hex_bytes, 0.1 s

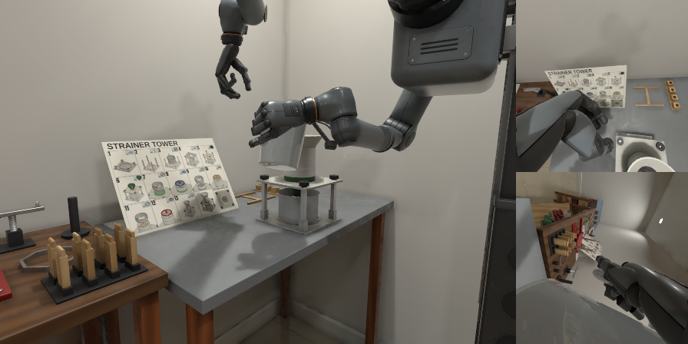R -17 19 745, -73 39 56, -66 -21 -72, 0, tips 67 96 78, 25 45 63, 6 44 53, -14 42 48. L -52 -112 970, 54 84 10, 83 -51 -21, 26, tips 17 -25 123, 25 -67 125, 6 -68 124, -13 -40 66. Base. Camera 312, 0 15 99, 100 0 0

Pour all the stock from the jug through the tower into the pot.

800800800800800800FFF800800800800800800800800800800800800800800800800800800BB4800800800800800800800800800800800800800800800
